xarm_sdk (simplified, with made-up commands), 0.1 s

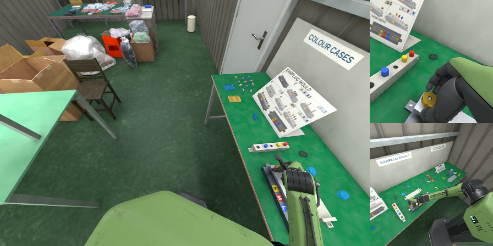R 453 -327 76, 24 14 -96, 60 -80 4, 37, tips 14 21 124, 24 73 126, 6 73 125, -10 41 64. Base. Camera 117 28 691, 54 23 -81, 39 -92 0
arm.set_servo_cartesian([453.4, -327.5, 76.3, 177.6, -16.0, 37.9])
arm.set_gripper_position(325)
arm.move_thumb(14.2, 21.1, 124.4)
arm.move_index(23.9, 73.0, 125.7)
arm.move_middle(6.4, 72.6, 125.0)
arm.move_ring(-10.0, 41.1, 63.8)
base.move(0.0, 0.0, 0.0)

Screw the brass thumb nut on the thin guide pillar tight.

arm.set_servo_cartesian([453.5, -327.5, 76.5, 177.6, -16.0, 37.9])
arm.move_thumb(14.4, 21.2, 124.4)
arm.move_index(23.8, 72.9, 125.7)
arm.move_middle(6.5, 72.7, 124.9)
arm.move_ring(-10.0, 40.3, 66.0)
